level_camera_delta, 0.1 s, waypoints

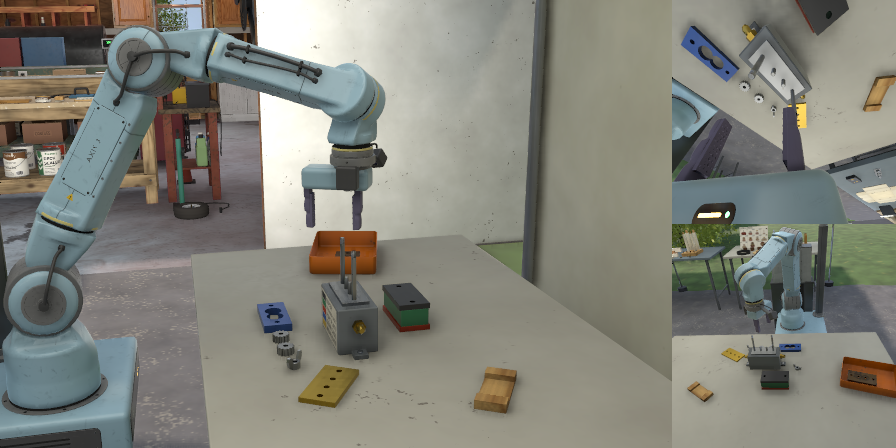R 23 294 1143, 0 100 2, 97 0 -26, 64. Camera 1292, 0 25 97, 100 2 0

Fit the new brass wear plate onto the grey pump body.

R497519428500499500500
